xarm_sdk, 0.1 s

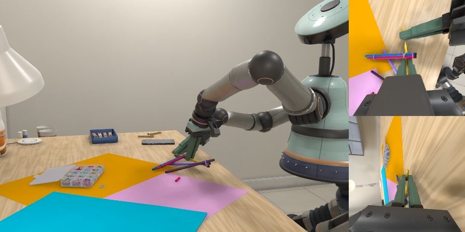R 477 291 30, 37 78 -50, -18 -46 -87, 7. L 408 323 34, 36 -15 -92, -38 -93 0, 6. Camera -229 1531 417, 49 -85 -17, -87 -50 0
right.set_servo_cartesian([476.5, 290.9, 29.5, -119.9, -1.8, -24.4])
right.set_gripper_position(72)
left.set_servo_cartesian([407.8, 322.8, 33.6, 179.9, -22.9, -22.2])
left.set_gripper_position(69)

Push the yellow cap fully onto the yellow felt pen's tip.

right.set_servo_cartesian([467.1, 294.3, 28.8, -119.9, -1.8, -24.4])
right.set_gripper_position(0)
left.set_servo_cartesian([407.7, 322.9, 33.7, 179.9, -22.8, -22.2])
left.set_gripper_position(0)
